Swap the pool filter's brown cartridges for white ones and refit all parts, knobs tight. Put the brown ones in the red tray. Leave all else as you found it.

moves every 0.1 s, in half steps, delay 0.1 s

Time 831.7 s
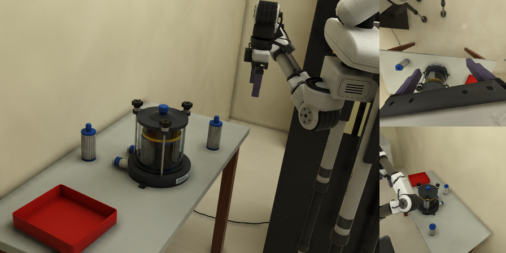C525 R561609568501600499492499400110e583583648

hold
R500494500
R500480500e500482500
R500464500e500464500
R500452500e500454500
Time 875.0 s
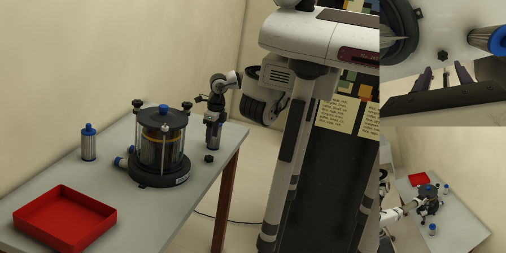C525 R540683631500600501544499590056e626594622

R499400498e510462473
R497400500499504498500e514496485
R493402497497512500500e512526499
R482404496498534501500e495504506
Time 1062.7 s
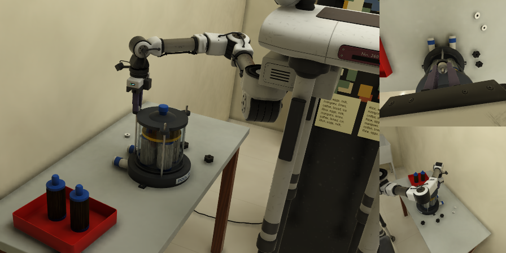C525 R467657617500600501526499597021e553596645

hold
hold
hold
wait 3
R500486500
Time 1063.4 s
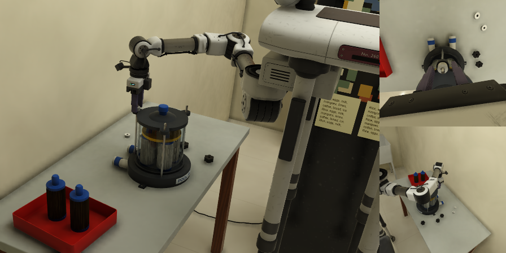C525 R467657617500600501526499597042e553596645

R500470503
R498452514
R492446530
R484460563
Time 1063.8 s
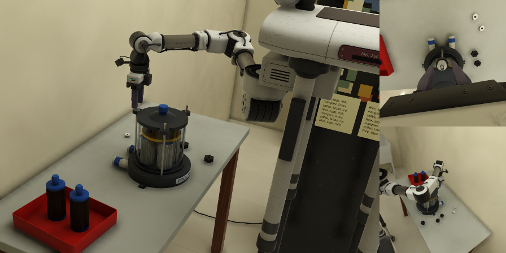C525 R467650619500600501526499597042e554593644

R475486592
R469516615
R468540624
R467570629
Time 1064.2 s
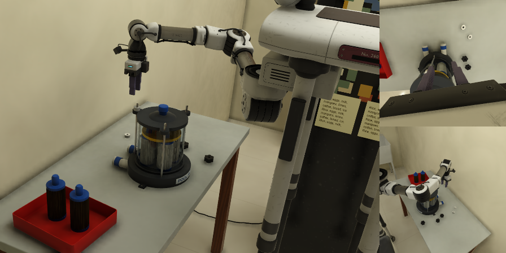C525 R462649639500600500526500597042e551596644

R469590628
R473602613
R476604591
R485606558
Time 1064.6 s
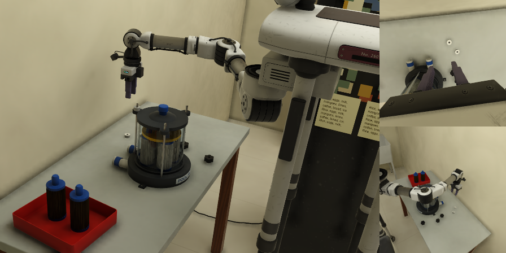C525 R456668663501600499526501597042e543608644

R492606530
R495606511
R499604506
R498602501
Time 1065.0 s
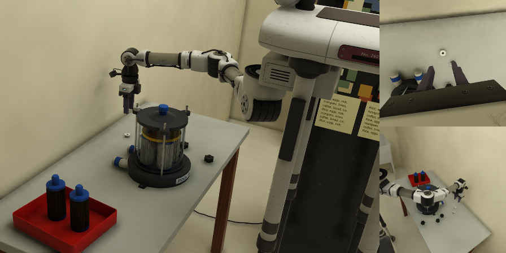C525 R454690669501600500526500597042e540619644

R498596501
R498574501
R500548500
R500522500
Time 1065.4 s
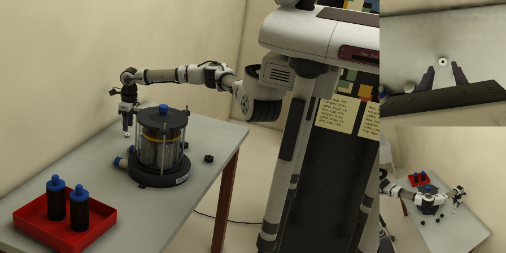C525 R454707669500600500526500597042e538627643

hold
hold
hold
R500512500
R498524501
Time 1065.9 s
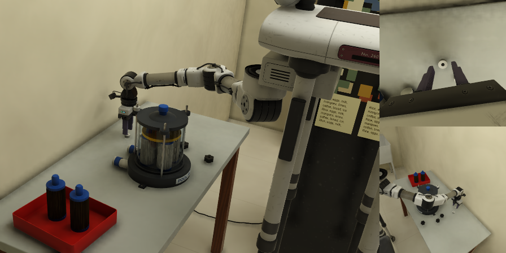C525 R454709669500600500526500597042e538628642

R498528501
R500522500
R502514499
hold
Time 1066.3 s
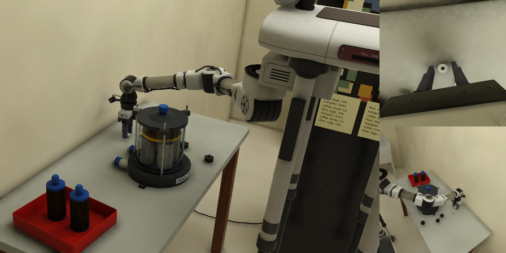C525 R454714669500600500526500597042e537631642

hold
R501500502501500502460
R501500502501500502460
R500500500500500500460
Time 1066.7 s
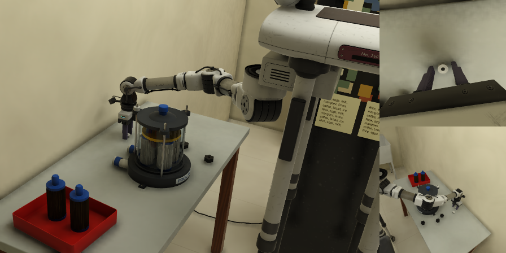C525 R454715669500600501526500597042e537631642

hold
hold
R500500500500500500472
hold
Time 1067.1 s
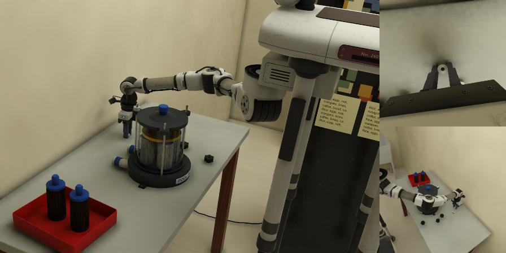C525 R454715669500600500526500597023e537631642

hold
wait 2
R500484500
R500464500
R500434500
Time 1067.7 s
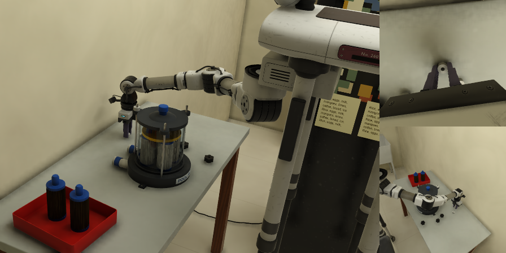C525 R454711669500600501526499597023e538629642

R503412498
R510398493
R522396482
R545396463499496498500e563450516
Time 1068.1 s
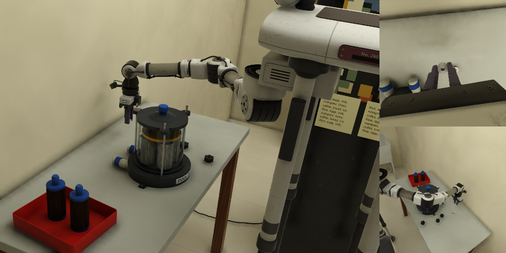C525 R456691668500600501526499597023e543618645

R571398444499494498500e590446517
R591398428497492500500
R603398417497492500500
R608396413499490498500
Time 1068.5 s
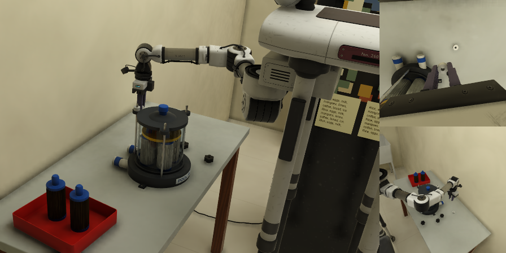C525 R473669654499600501521499598023e564606647

R609400412498490497500
R608406413498490497500
R606418414498492497500
R604446416498492497500
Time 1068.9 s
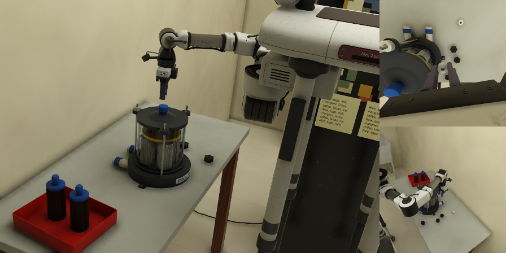C525 R495649637499600501514499599023e586594643

R596474421496492498500
R576494438497494500500
R553504457497496500500
R528516477
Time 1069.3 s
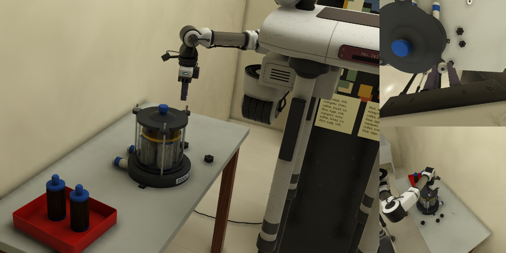C525 R512646624499600501510499600023e601592638

R510524493499498498500e507518503
R502518499
hold
hold
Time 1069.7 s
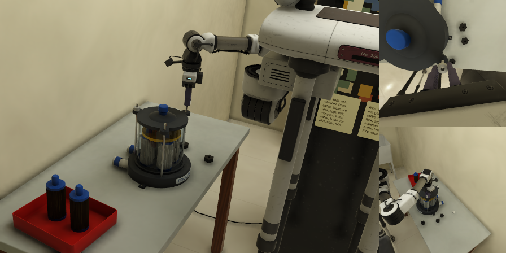C525 R513649623500600500509500600023e602595638

hold
R498502501
R498506501
R498510501
R500510500
R500510500
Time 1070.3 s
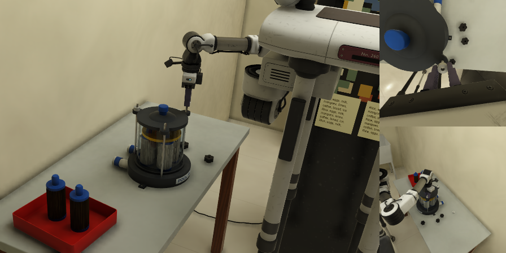C525 R513650623500600500509500600023e602595638

R500510500
R500510500
R500510500
R500510500
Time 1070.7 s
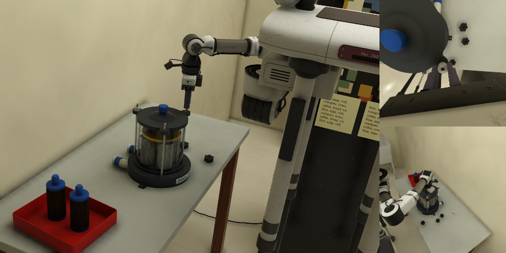C525 R513652623500600500509500600023e602596639

R500510500
R500510500
R500510500
R500510500
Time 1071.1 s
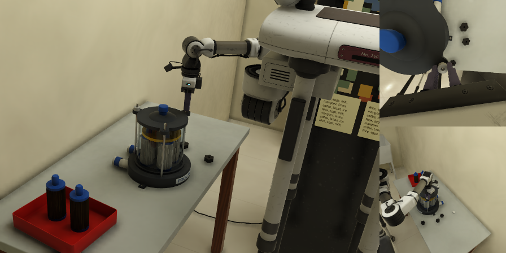C525 R513655623500600500509500600023e602597639

R500510500
R500508500
hold
hold
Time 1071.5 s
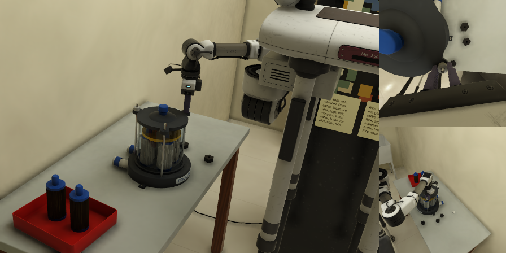C525 R513656623500600500509500600023e602598639

hold
R500502500
R500504500
R500506500
hold
R500500500
hold
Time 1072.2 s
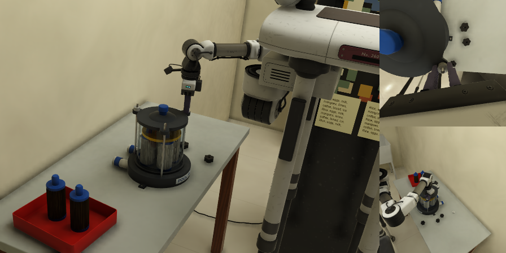C525 R513656623500600500509500600023e602598639

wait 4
R500500500500500500519
hold
hold
hold
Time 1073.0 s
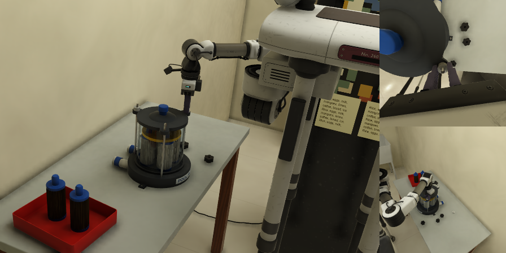C525 R513656623500600500509500600027e602598639

hold
hold
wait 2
R498486501
R498470504
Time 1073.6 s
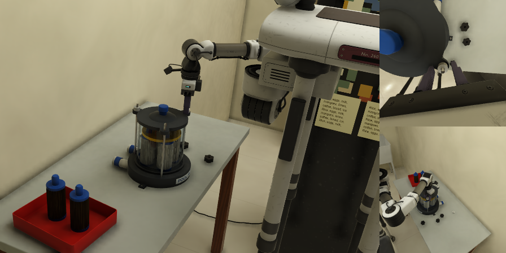C525 R513656623500600500509500600042e602597639

R486454515
R473450531
R452466557
R435490578
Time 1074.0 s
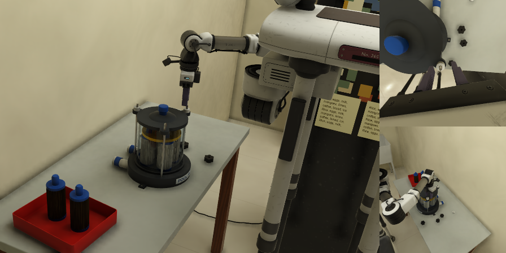C525 R509647628500600500509500600042e597594640

R423522592
R418548598501500502500
R414574600
R414592600
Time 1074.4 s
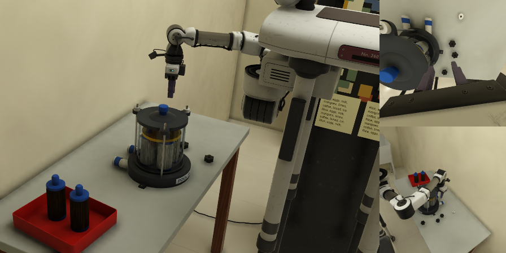C525 R493653647500600499509501600042e581599645

R414600600
R419602597
R432602583
R448604564
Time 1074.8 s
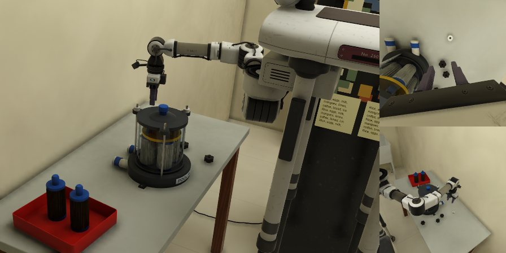C525 R476674666501600499509501600042e562611648

R467604540
R484604519502500503500
R496600508
R500594503
